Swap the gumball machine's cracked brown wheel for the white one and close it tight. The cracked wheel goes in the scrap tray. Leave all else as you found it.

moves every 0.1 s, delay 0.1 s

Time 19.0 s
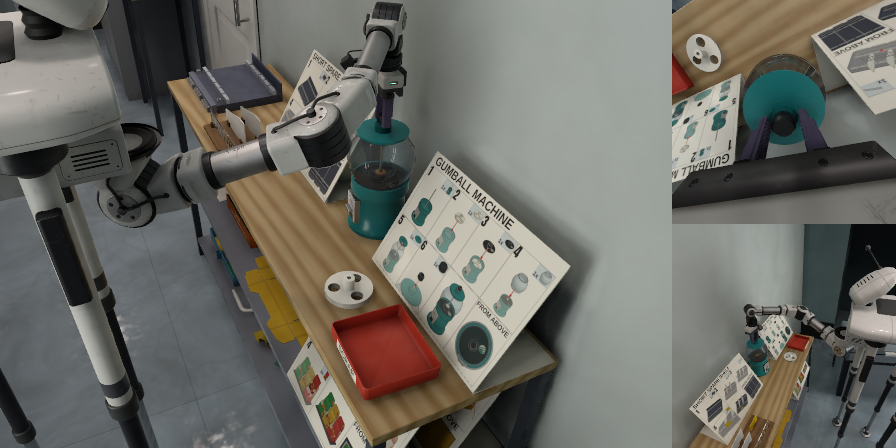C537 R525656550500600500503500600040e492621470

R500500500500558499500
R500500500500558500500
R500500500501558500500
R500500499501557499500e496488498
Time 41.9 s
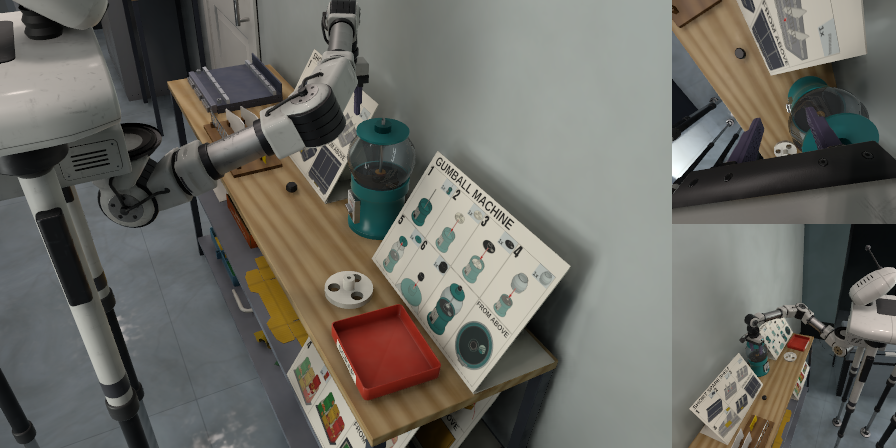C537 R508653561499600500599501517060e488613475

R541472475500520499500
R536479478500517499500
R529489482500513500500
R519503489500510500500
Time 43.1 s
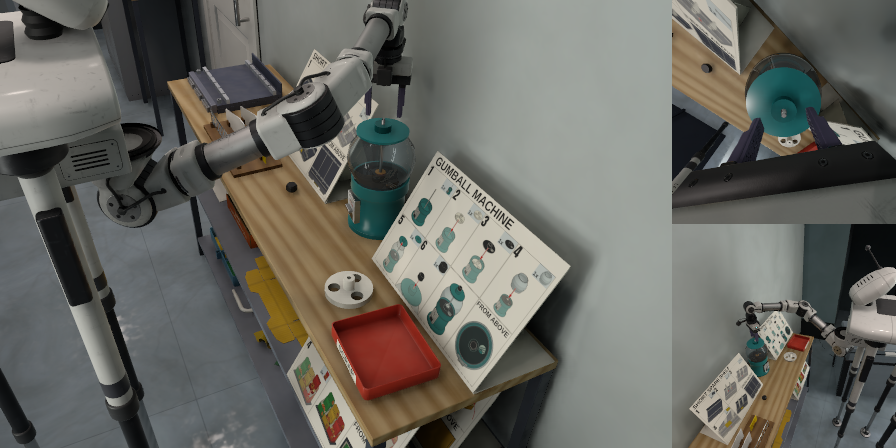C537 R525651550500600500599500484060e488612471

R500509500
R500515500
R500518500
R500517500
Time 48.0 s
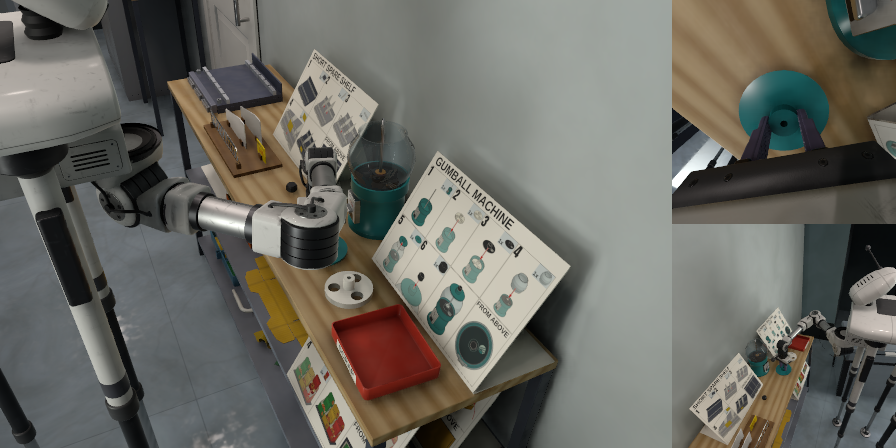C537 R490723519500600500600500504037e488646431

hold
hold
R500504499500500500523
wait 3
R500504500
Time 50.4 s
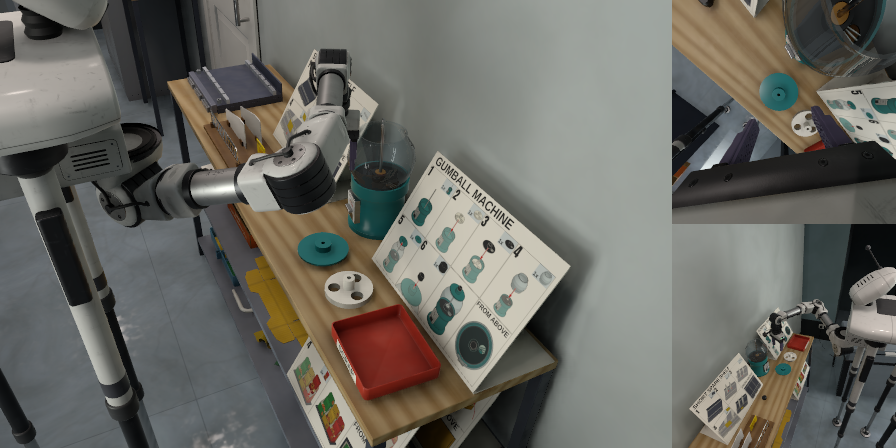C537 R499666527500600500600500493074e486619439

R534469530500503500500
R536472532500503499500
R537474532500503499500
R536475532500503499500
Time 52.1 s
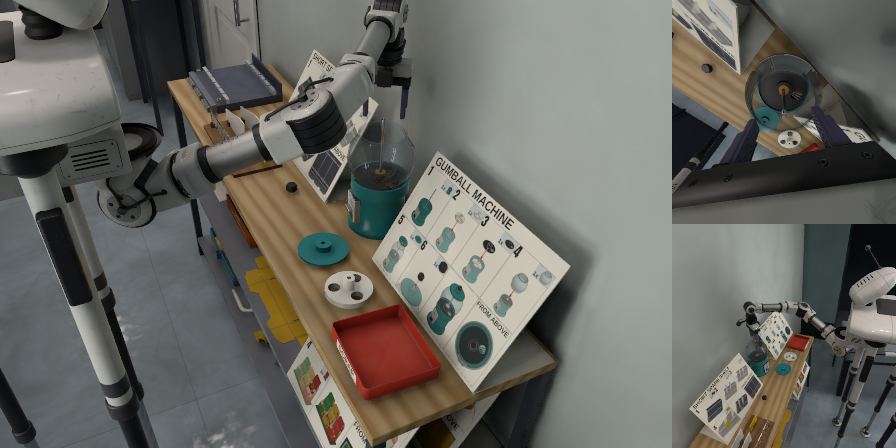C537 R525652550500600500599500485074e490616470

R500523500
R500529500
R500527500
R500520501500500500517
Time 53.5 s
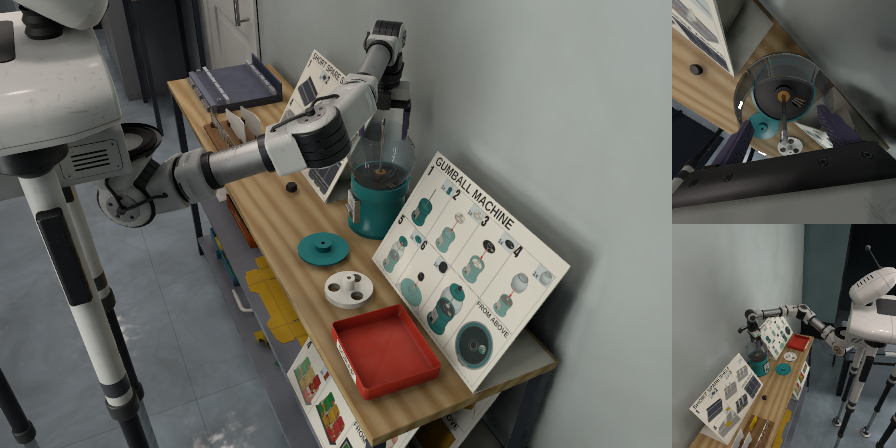C537 R525663550500600500599500485088e491620468

R499463500500503500500
R499453500500504500500
R500445500500505500500
R499441501500505500500
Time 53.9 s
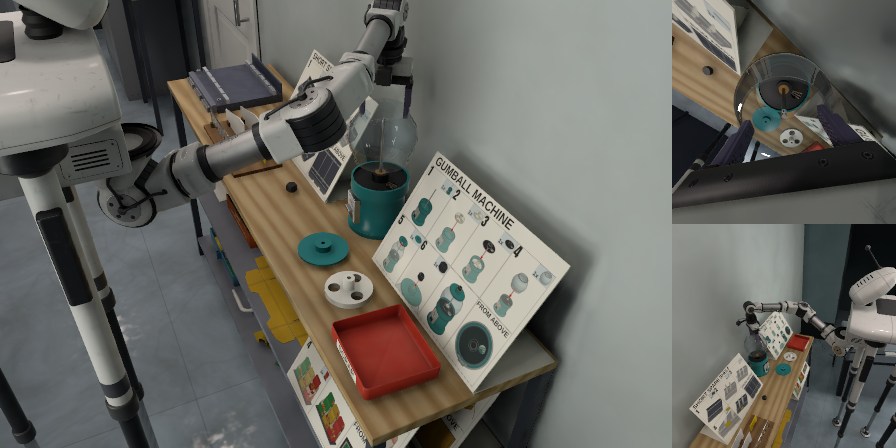C537 R525645550500600500598500480089e488612472

R497442501500505499500
R489447501500505499500
R479454501500505500500
R467471502500504500500
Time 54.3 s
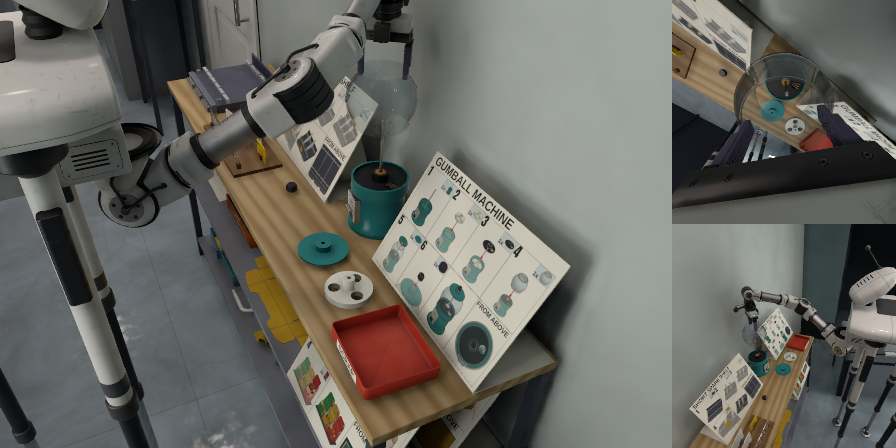C537 R520623551500600500596500473089e482602478

R462489502500504500500
R468501501500503500500
R477506501500502500500
R480509501500502500500
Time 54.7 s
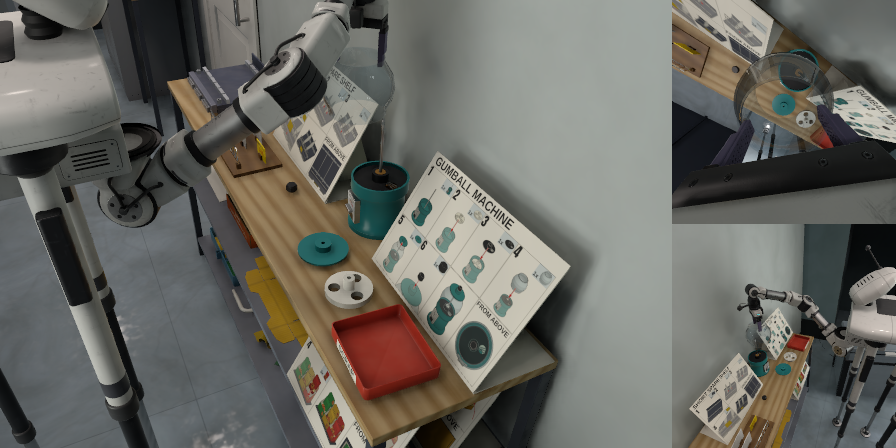C537 R507622551500600500595500469089e481599473

R477513501500502500500
R468520502500503501500e506510488
R460527502500504501500e511517488
R458535502500505500500e510517488
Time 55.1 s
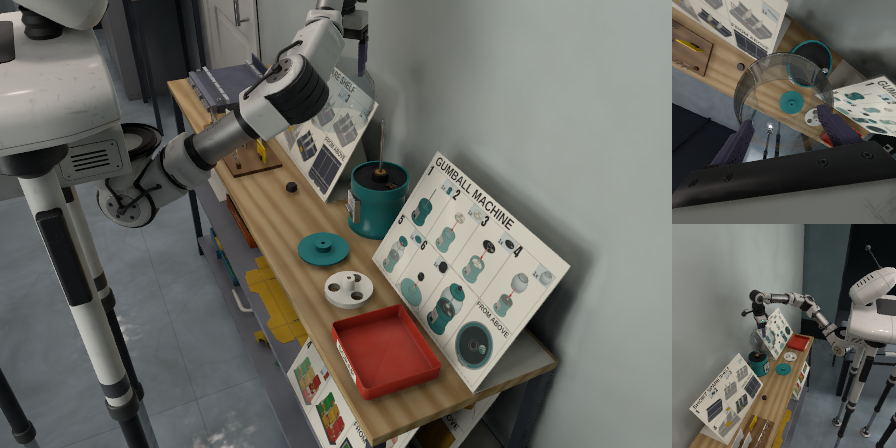C537 R495629552500600500594500465089e483603469

R460539502500505500500
R464544502500505501500
R469547501500505501500e511521496
R474551501500505500500e515530499
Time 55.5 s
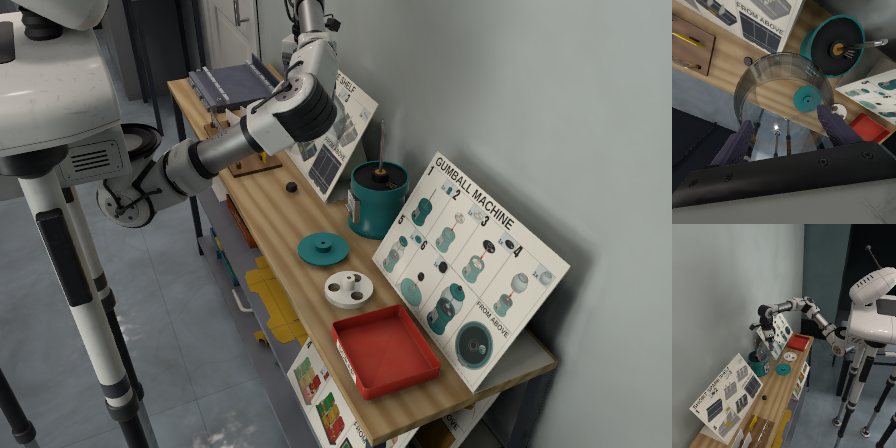C537 R480647552500600500591500458089e486609465

R478553501500504500500e514529500
R483554501500504501500
R487555500500505501500
R492552500500505500500
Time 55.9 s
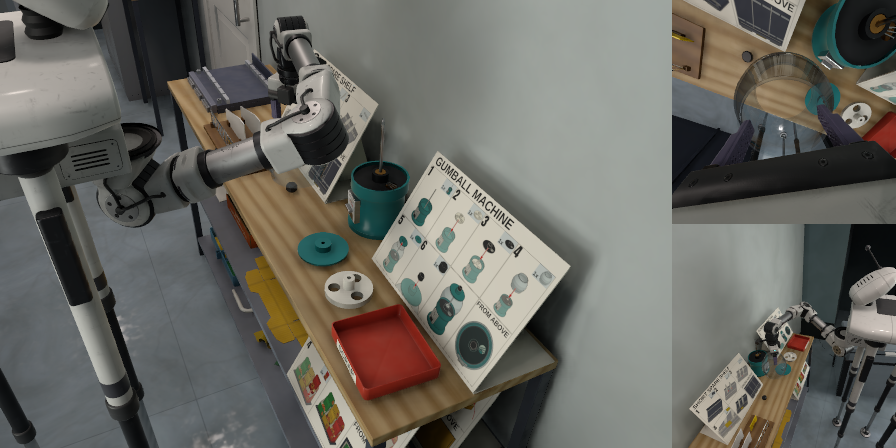C537 R473669553500600500588500452089e491619465

R495547499500504500500
R497535499
R499523500500502500500
R500510500
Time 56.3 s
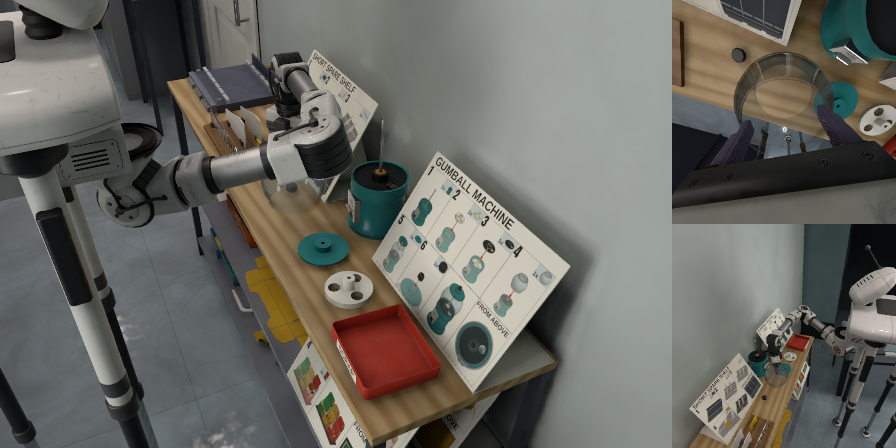C537 R472685553500600500585500448089e493625465

R500503500
hold
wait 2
R500507500
R500515500
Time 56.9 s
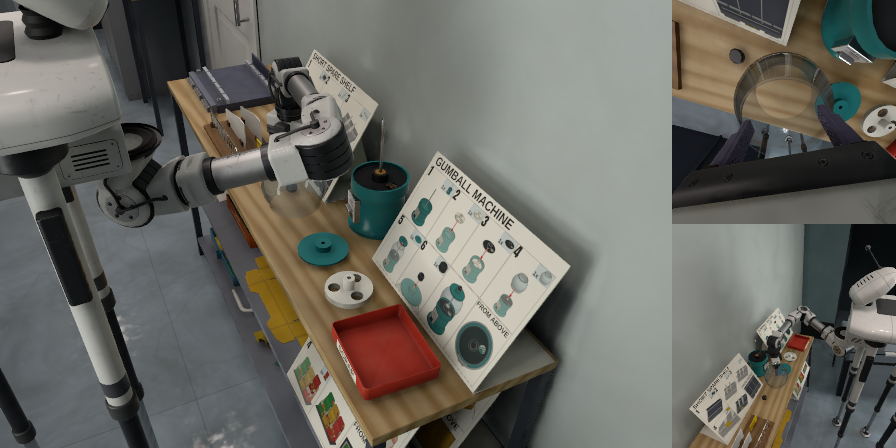C537 R472686553500600500585500447089e493626465

R499524499
R499527499
R499523499
R500515500
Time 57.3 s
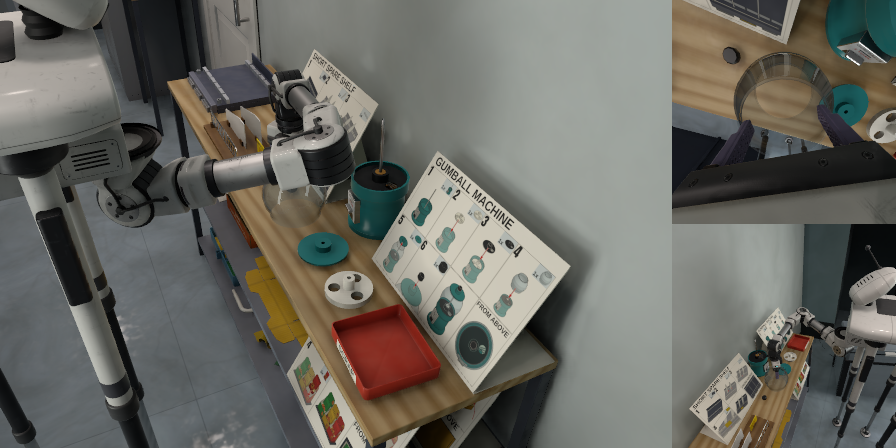C537 R471696553500600500585500447089e494630466

R500507500
hold
hold
R499502500500500500490
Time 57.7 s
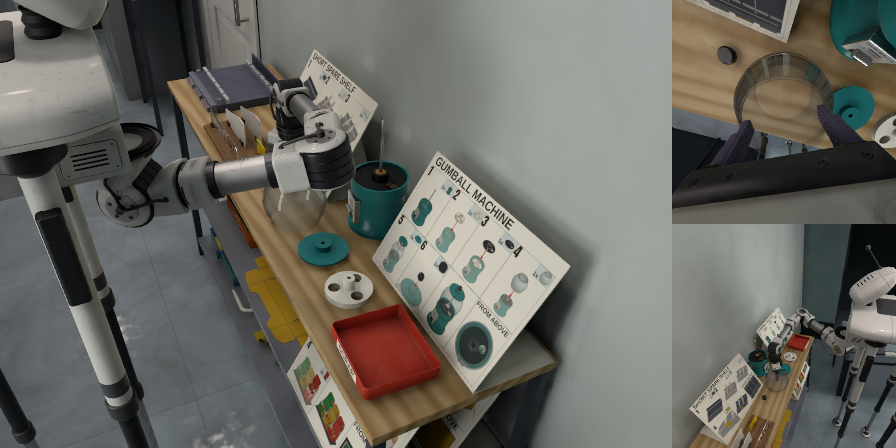C537 R472698553500600500585500447089e494631466

R499502500500500500490
R499502500500500500490
hold
hold
R500500500500500500495
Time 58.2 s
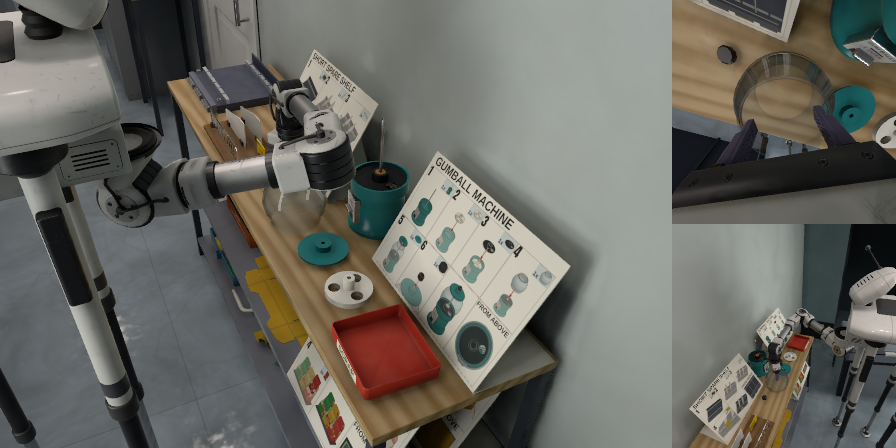C537 R471698553500600500585500447079e495631466

hold
hold
hold
hold
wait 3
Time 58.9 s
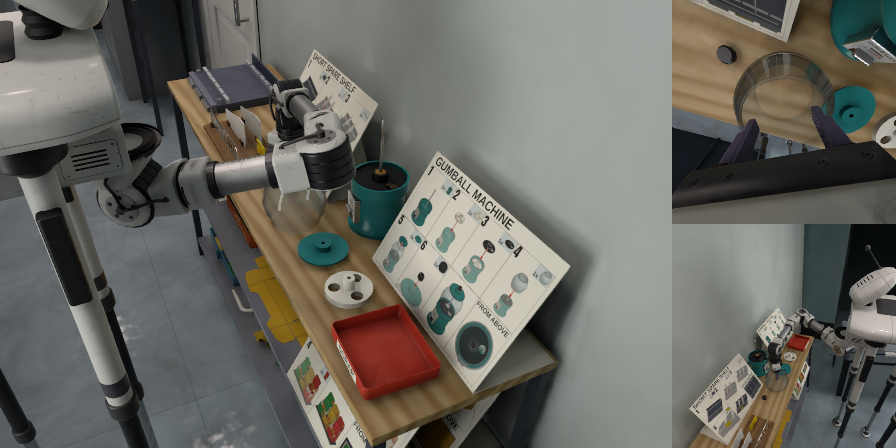C537 R471698553500600500585500447074e495631466

hold
R500494500
R500487500
R501484501
R501484500501501499500
R506480500504503496500
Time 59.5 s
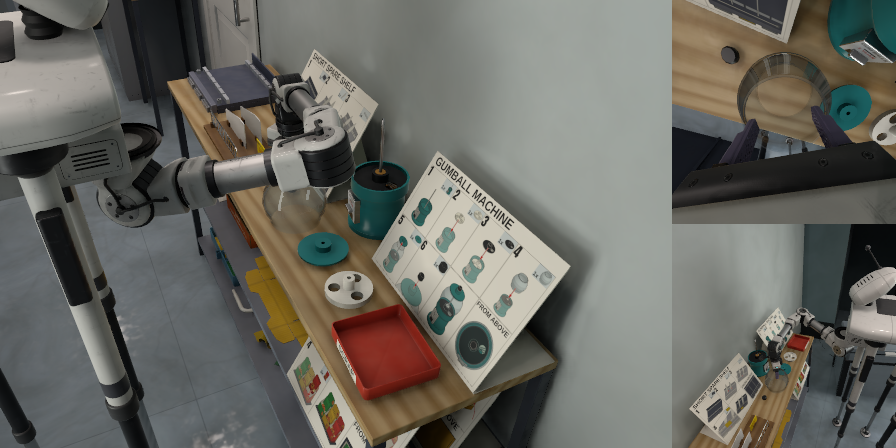C537 R472694553500600500585500447074e494628465

R512475499507504493500
R525476497510506491500e495491476
R536481495511508489488
R544485494512508489500
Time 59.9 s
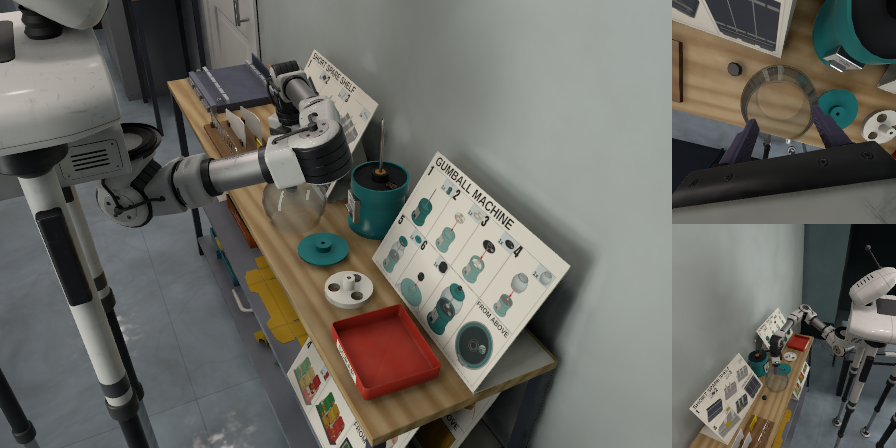C537 R479684552511599511581498441074e492624456

R545487494512508488500
R545488493513508488500
R545488493513508488500
R546488493512508488500
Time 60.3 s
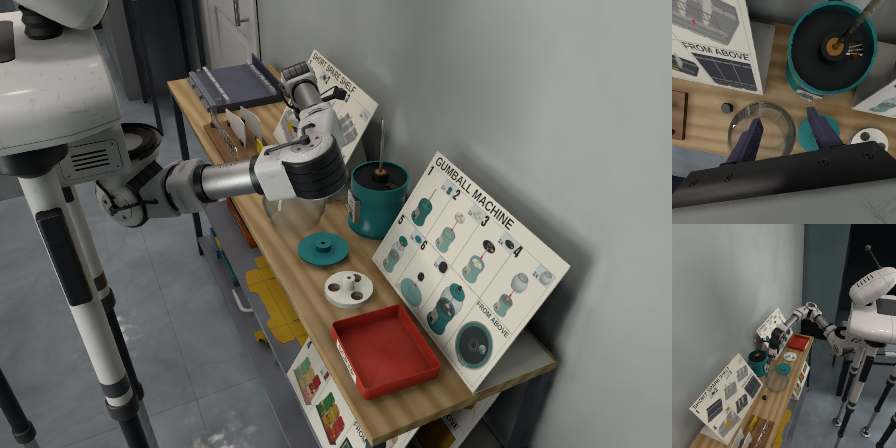C537 R499678549531591527572496430062e489624444

R546488494512508488500
R545492497512508488500
R543496500512508488500
R534501505510506490500
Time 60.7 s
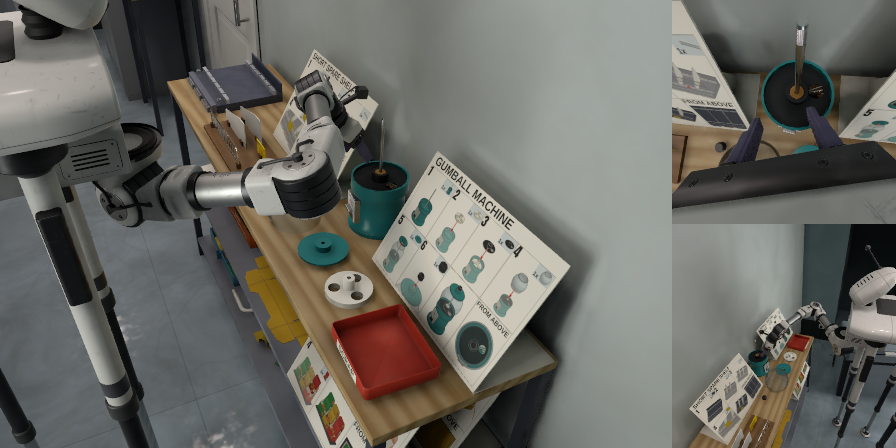C537 R516675548547581536564498423062e488627436

R523506508507504493500
R515511509505503495500
R511514508504503496500
R507516505
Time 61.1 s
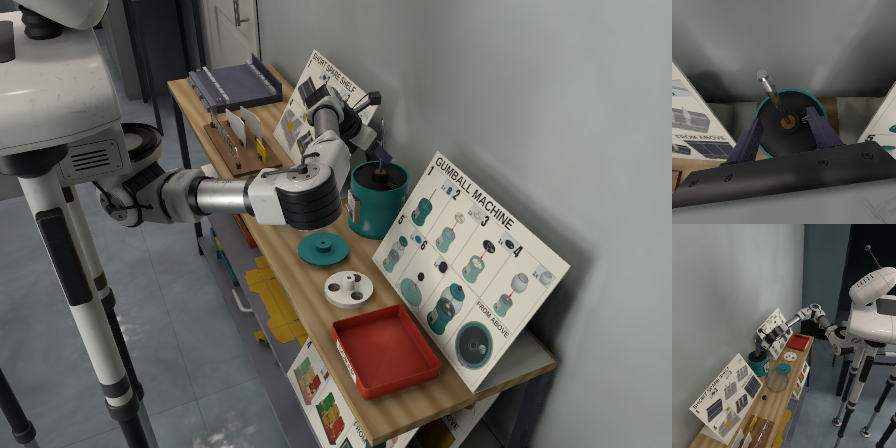C537 R525678551556572540559500419062e489633437

R503516502
R500510500
R499504500
hold
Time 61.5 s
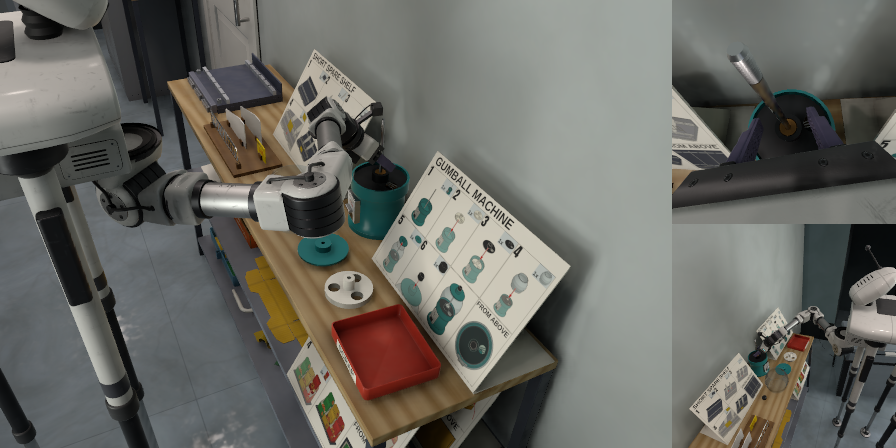C537 R526683552557571541558500418062e490635438

hold
R500504500
R500509499
R500515499
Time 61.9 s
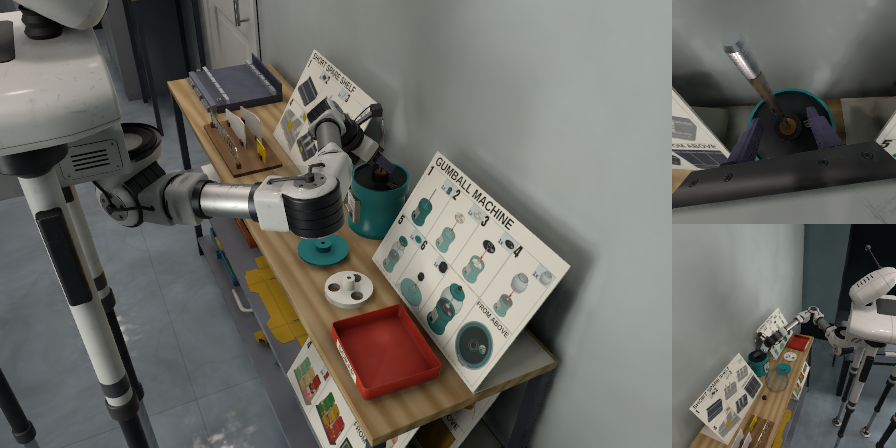C537 R526685552557571541558500418062e490636438

R500518499
R500516500
R499512500
R499506500
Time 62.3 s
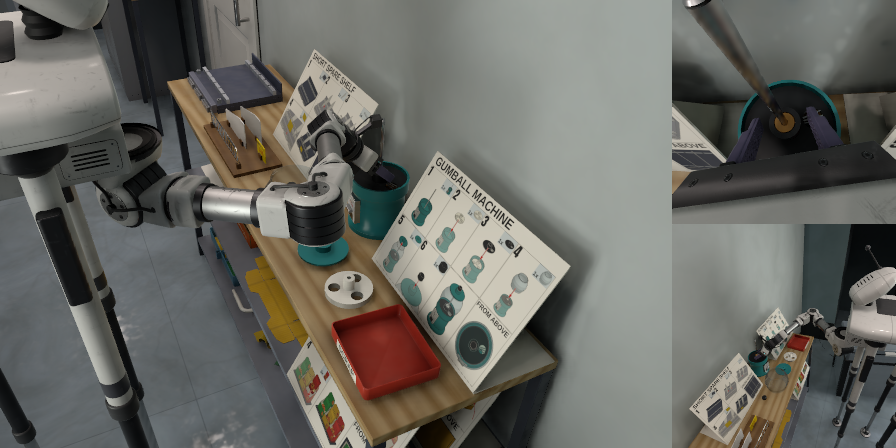C537 R526691551558571541558500418062e491640438

R500503500
hold
R500500500500500500460
R500499500500500500460
R500499500500500500460
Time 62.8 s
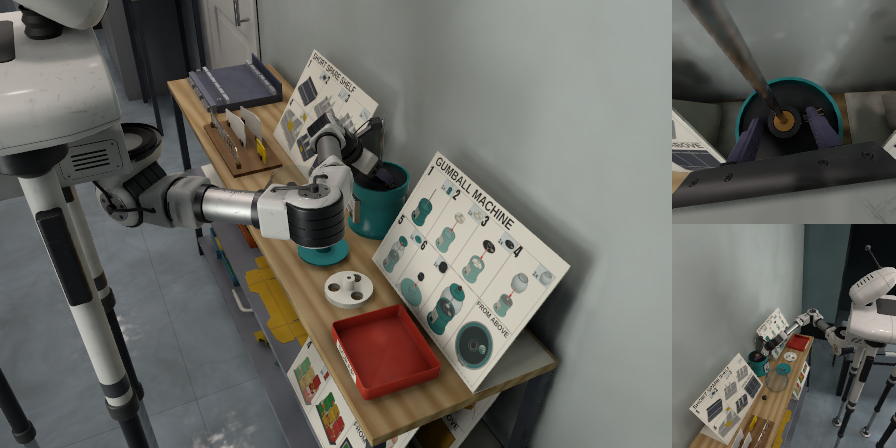C537 R526691551557571541558500418062e491641438

hold
hold
R500500500500500500460
R500500500500500500460
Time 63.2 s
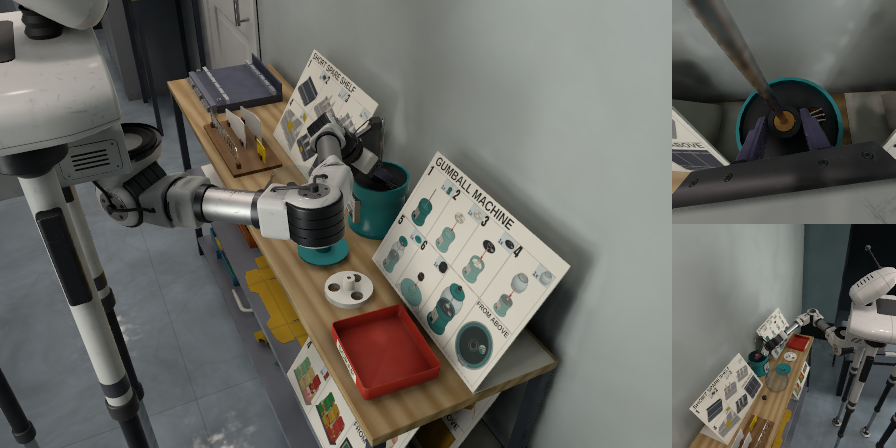C537 R526691551557571541558500418041e491641438

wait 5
R500494500
R500486500
R500476500
R500468499
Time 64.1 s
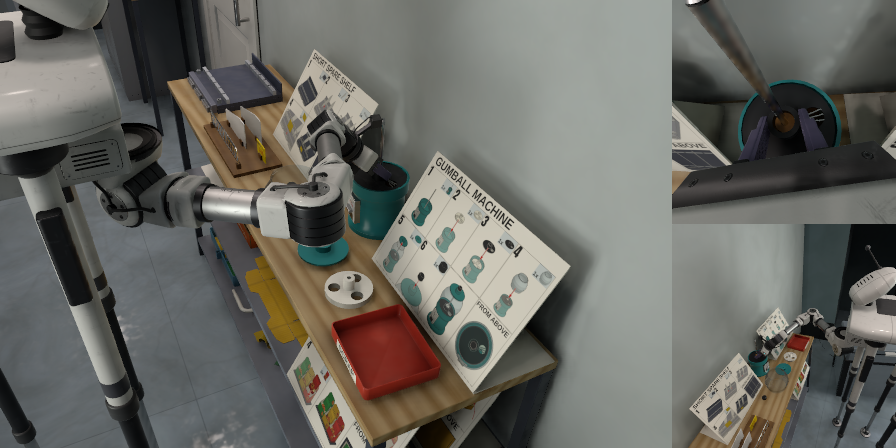C537 R526686551557571541558500418040e490638438

R500459499
R500452500e494472499
R500447501e493470500
R500445501e493473501
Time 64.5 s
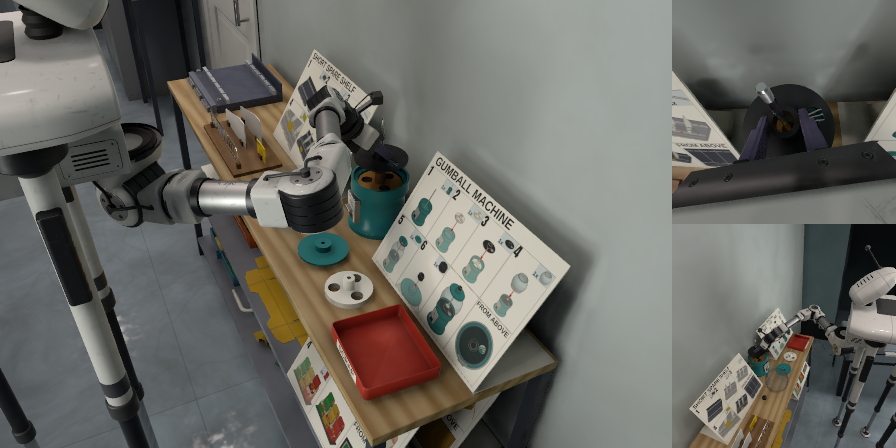C537 R526667551557571541558500419040e488628437

R500448500e493476502
R500454500e494480502
R500466500e495485502
R500478501e497490502
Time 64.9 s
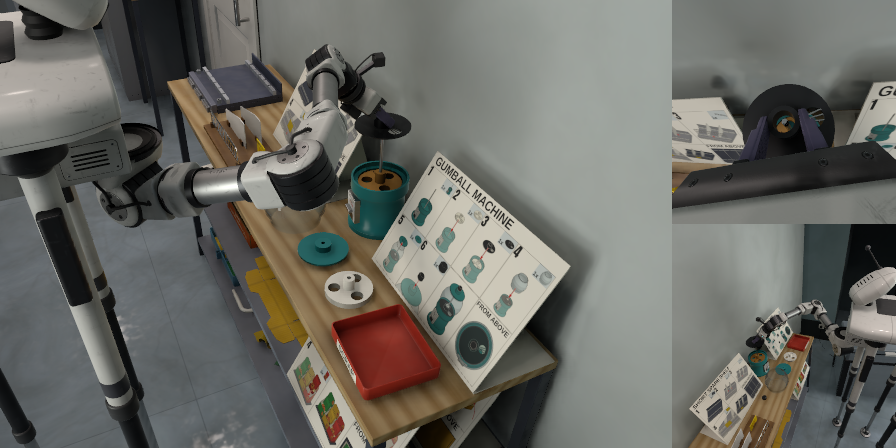C537 R526650551557571541558500419040e486619438

R501489500
hold
hold
R500500500
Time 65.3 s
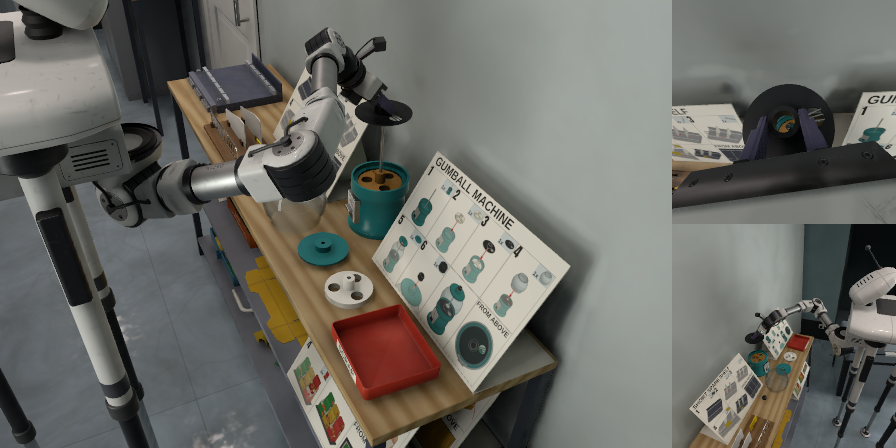C537 R526646551557571541558500419040e485618439

hold
hold
R499493500500501500500e503505502
R496487501500502500500e505508505
R487487501500503500500e503502506
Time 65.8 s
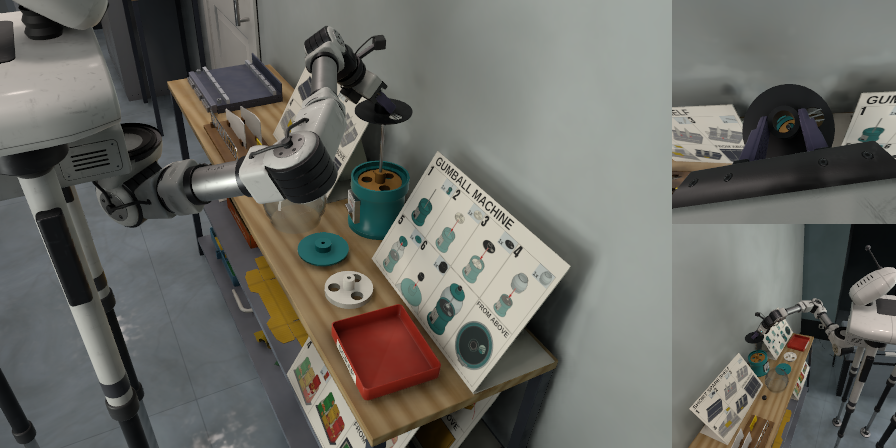C537 R525643551558571540557500418040e486620440

R476492502500505499500
R462502502500506499500e502497509
R453512503500507500500e507506514
R450519503500508500500e507503518
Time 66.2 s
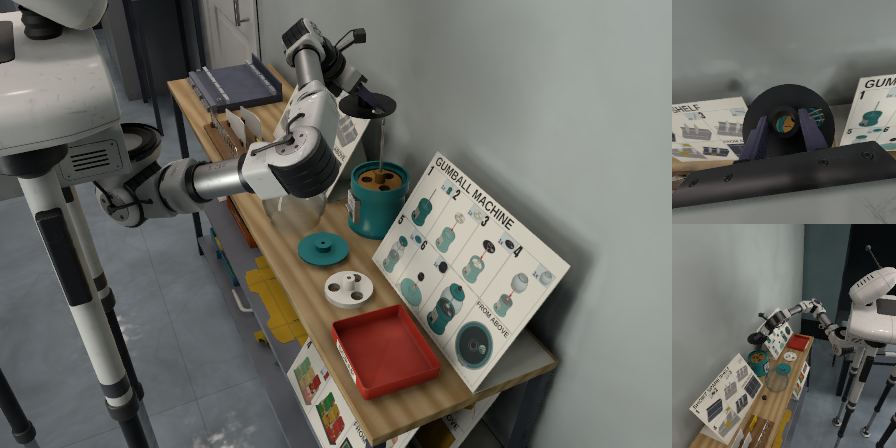C537 R509645552562570535549500413040e487619443

R449520503500508500500e503492522
R449522503500508500500
R450524502500508501500
R454530502499508501500
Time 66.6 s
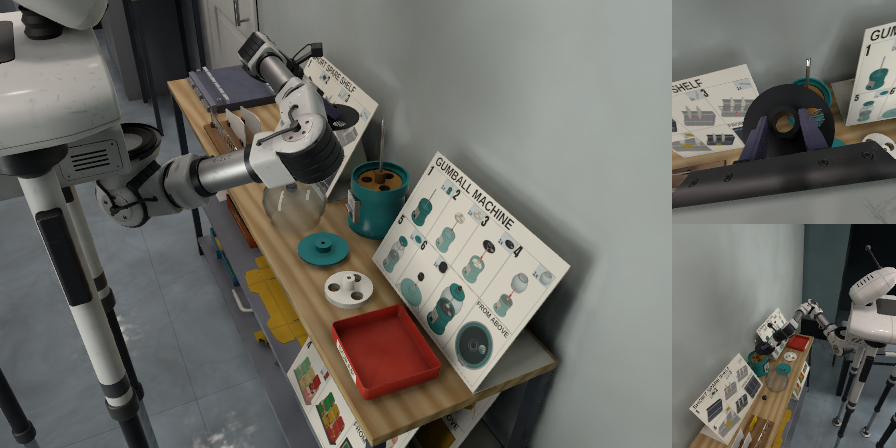C537 R491653553565570529540500408040e488616453

R459536502499507500500
R465542502500507500500
R472547501500508500500
R481549500500508501500
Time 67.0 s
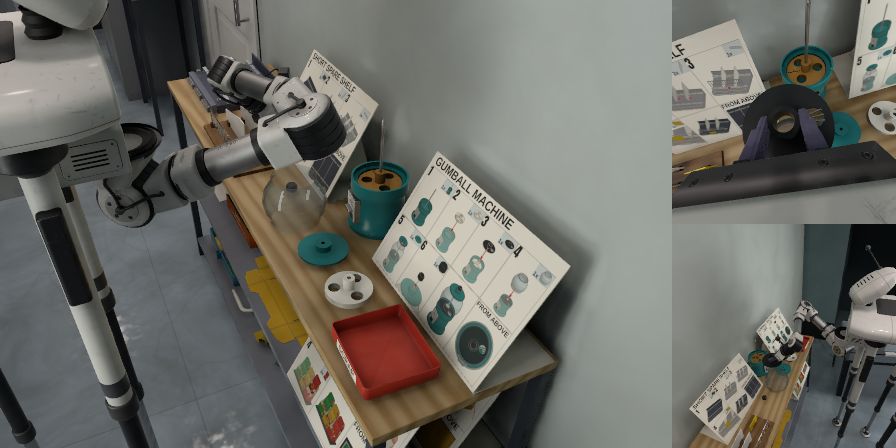C537 R475672553568570520528500404040e490616469

R488547499500507501500
R493537499500505500500e501507522
R497526499500503500500e499502515
R499519499e500503508
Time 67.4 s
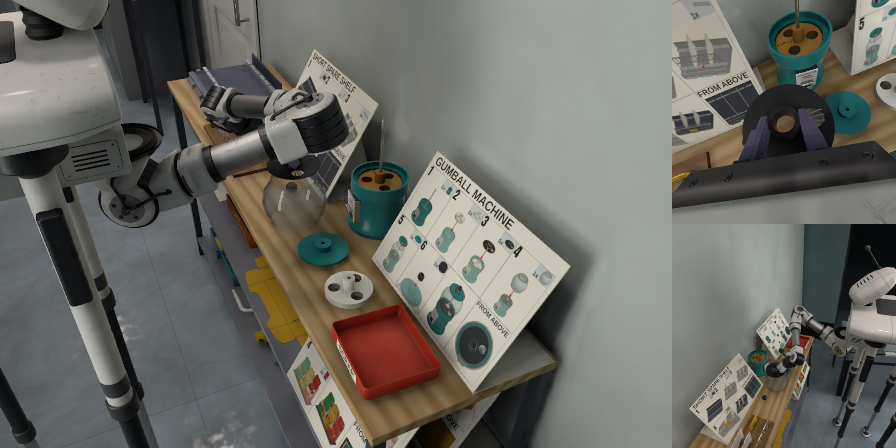C537 R473685553569570516522500403040e490620479

R500517500
R500515500500500500500
R500511500
R500506500
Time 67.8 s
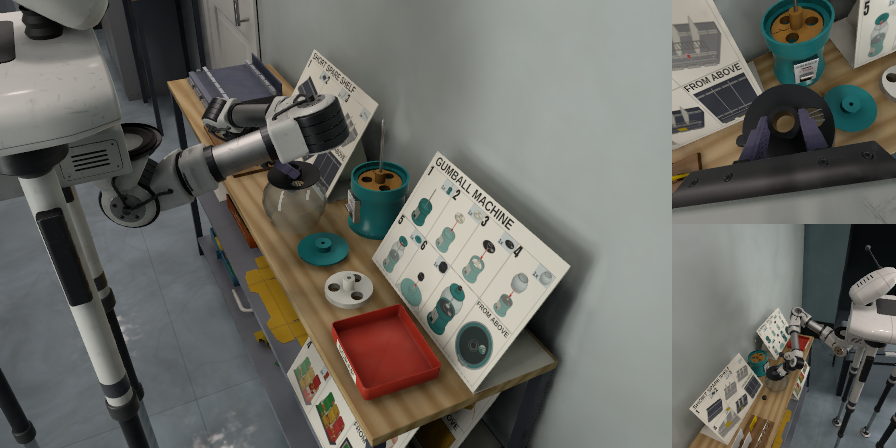C537 R473691553569570516522500402040e491622481

hold
hold
R500504499499500501522
hold
hold
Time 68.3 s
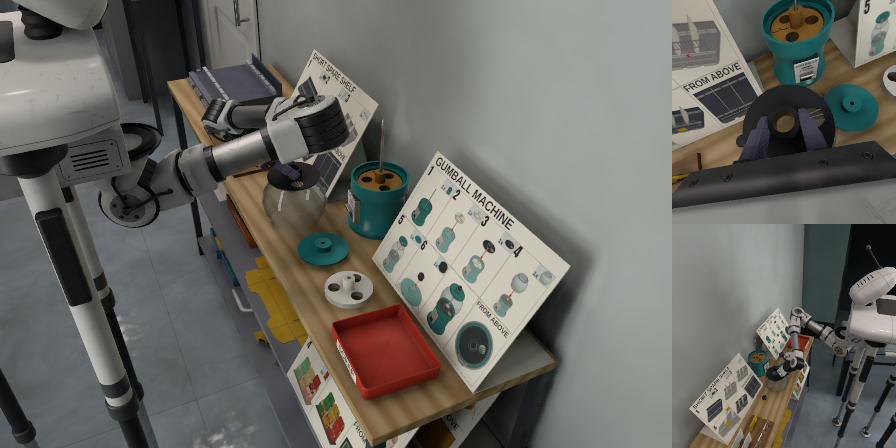C537 R473691553569570516522501402040e491622482

hold
R500501501500500500500
hold
hold
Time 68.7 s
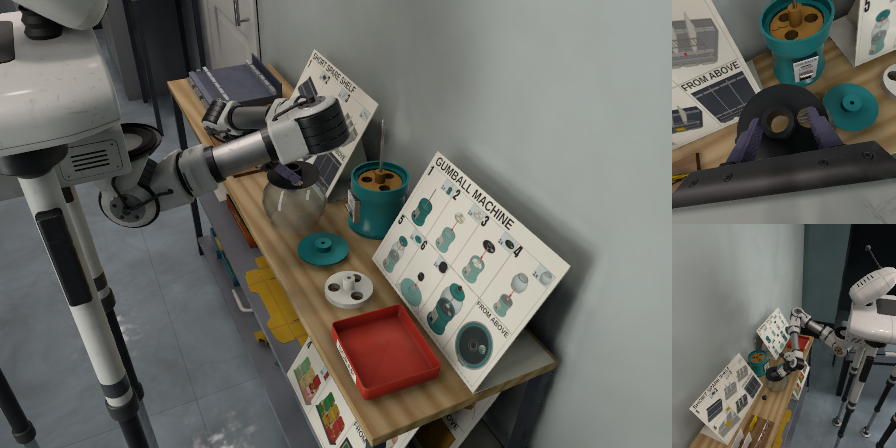C537 R473692553569570516522500402062e491623482

hold
R500494500
R500487500
R500483500
R501483500500499500500
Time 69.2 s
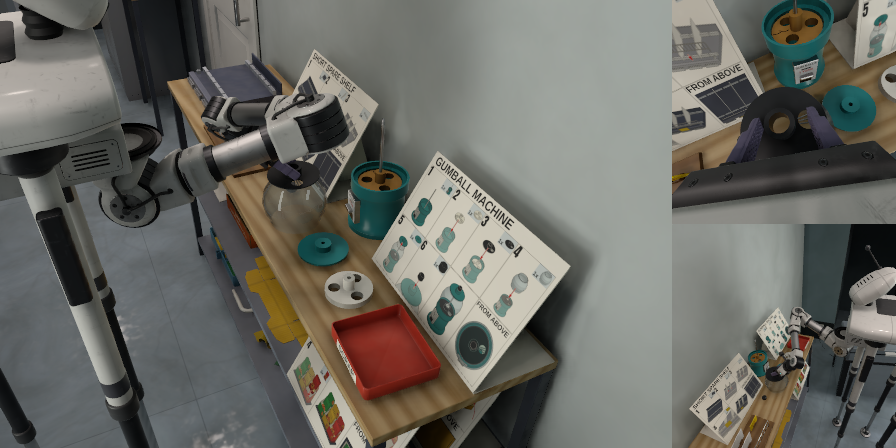C537 R473688553569571516522500402062e491621480

R507479500500497500500
R515476498500494500484
R531479495500492500500
R544485493500490500500e504516443
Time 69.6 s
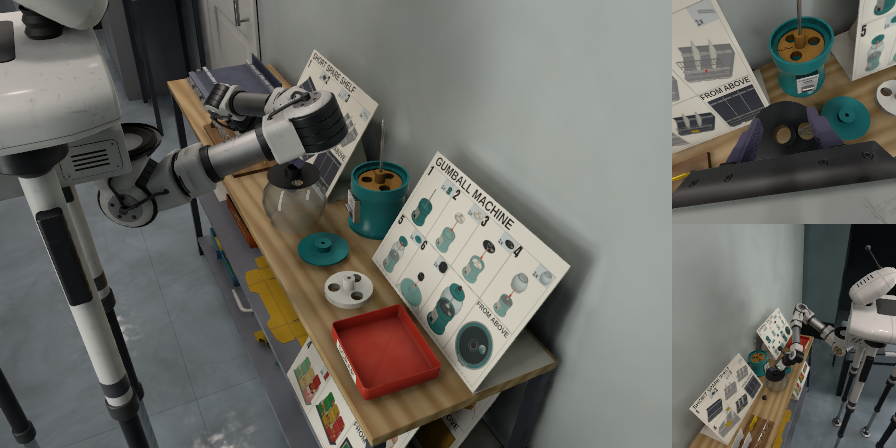C537 R479679552568571520529500404062e490617469

R553490492500490500500e504525439
R556493491500490500500
R556493491500489500500
R555493492501489500500
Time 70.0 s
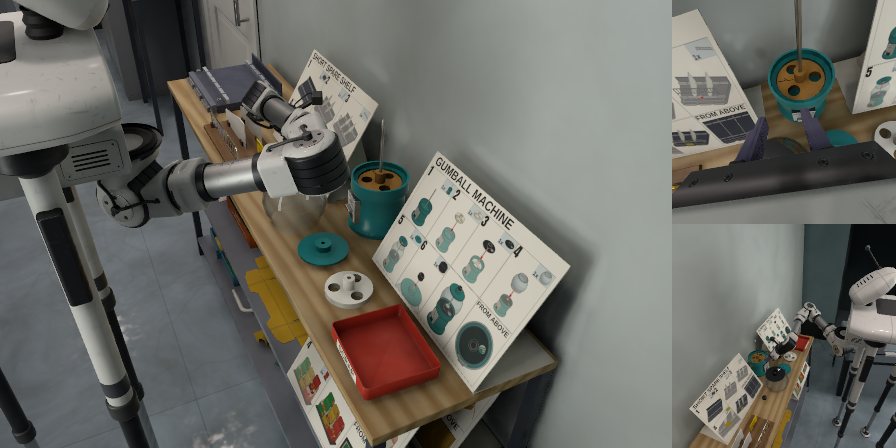C537 R501675549564571530542500409046e490625446

R553497495501489500500
R550501498500490500500
R538505504500492499500
R525508508500494499500
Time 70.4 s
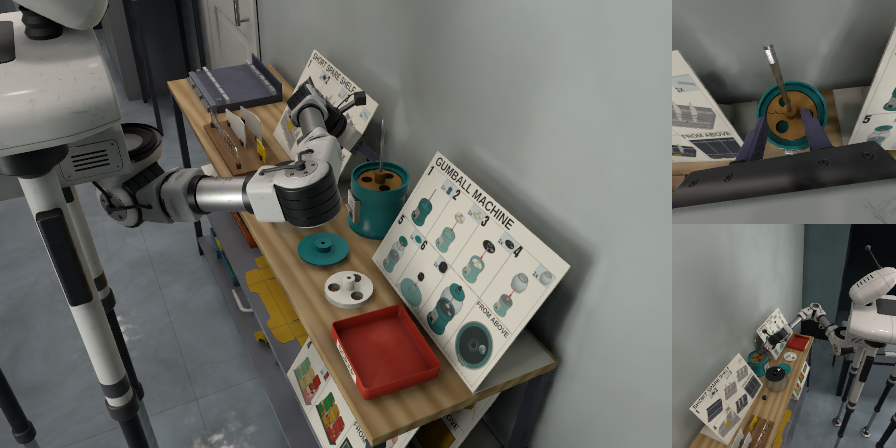C537 R521675548559571538554500416046e488630436

R515513510500496500500
R510516508500497500500
R506517505
R502516502
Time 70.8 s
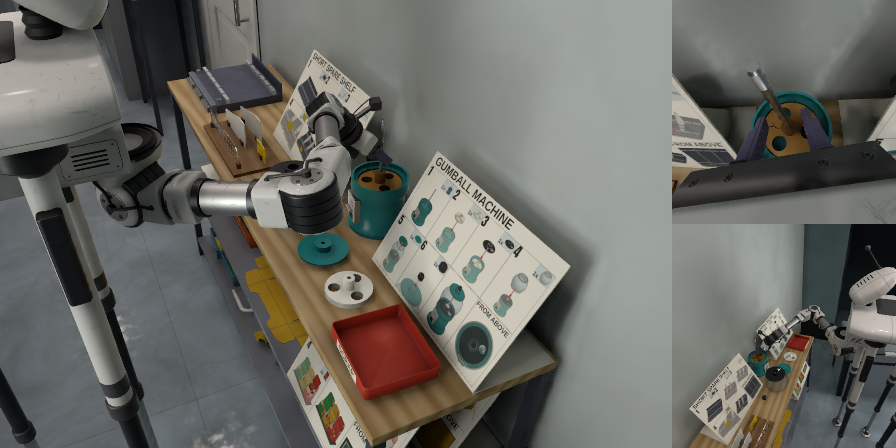C537 R526681551558571541558500419046e490634438

R500510501
R499504500
hold
hold
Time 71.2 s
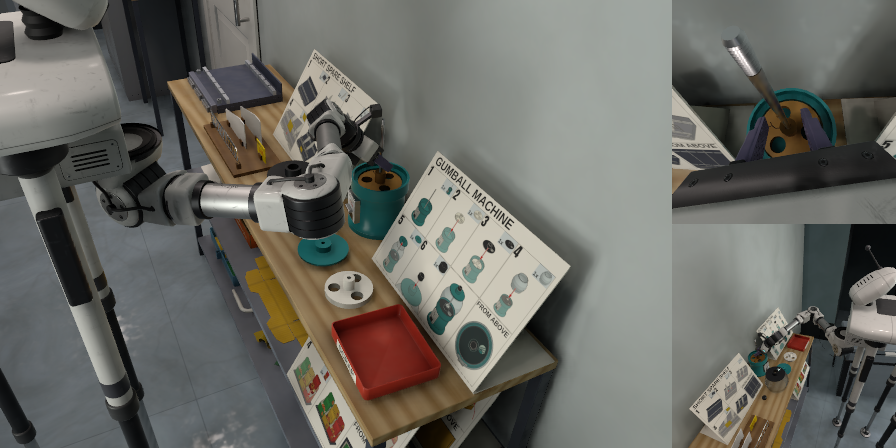C537 R526683552558571541558500419046e490636438

R501505499
R501510499
R501515499e501506501
R501517500e501506500
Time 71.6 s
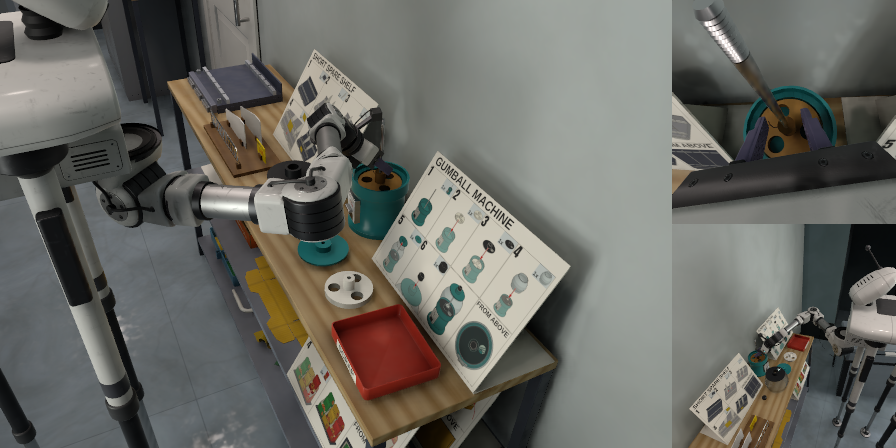C537 R527687551558571541558500419046e490638438

R501517500
R500513500
hold
hold
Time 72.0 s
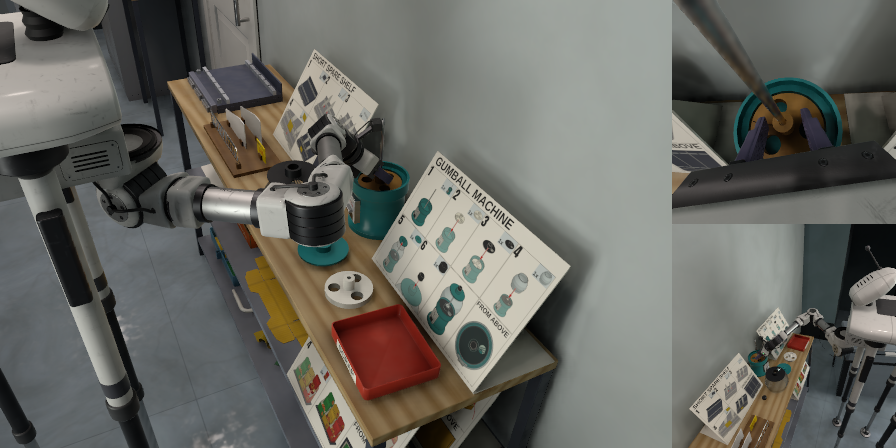C537 R527692551558571541558500419046e491640438

R500500500
R500500500500500500460
R500500500500500500460
R500500500500500500460
R500500500500500500460
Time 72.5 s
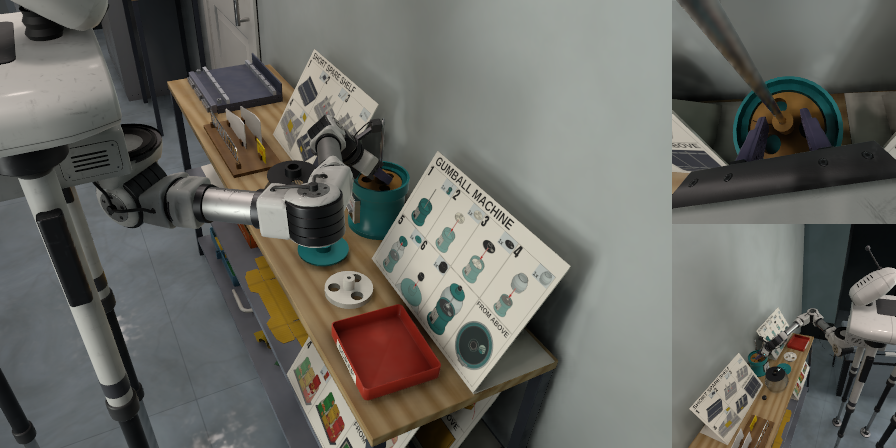C537 R527692551558571541558500419025e491640438

R500500500500500500470
hold
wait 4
Re501509500
R500500501e501523497
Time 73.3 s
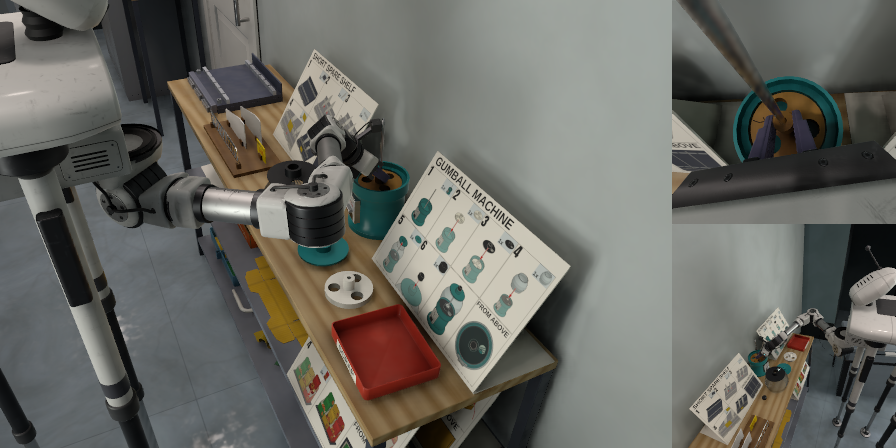C537 R527692551558571541558500419024e491641438

Re502536499
Re500543498
R500500501e499542501
Re498541504
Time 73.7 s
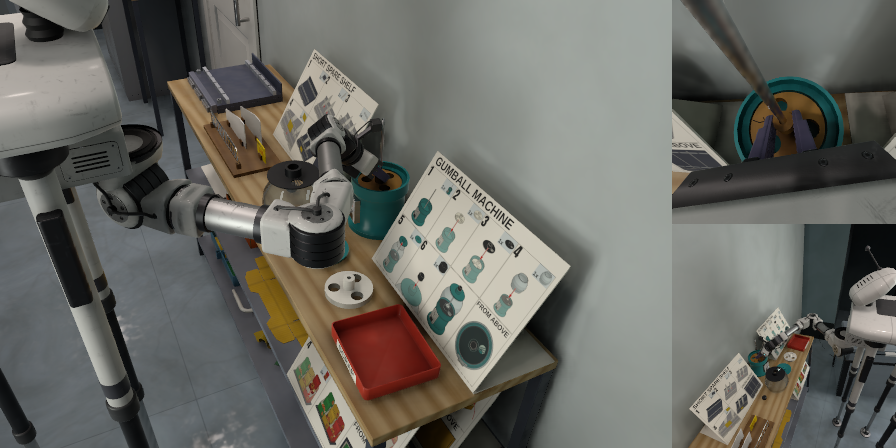C537 R527692551558571541558500419024e491657437

R499500501e496542505
Re495540507
Re494538510
R499497501e496526508
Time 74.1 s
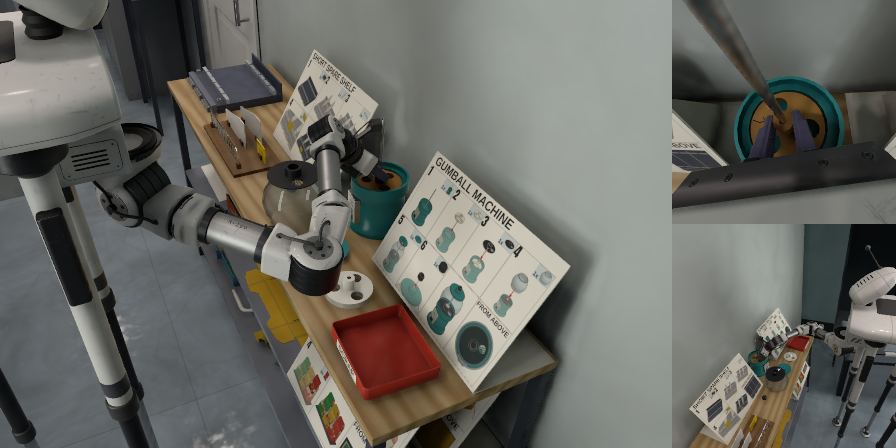C537 R527692551558571541558500418024e489673440

R499489501e500504503
R500479501e504488501
R499470501e506481502
R500462501e507478504
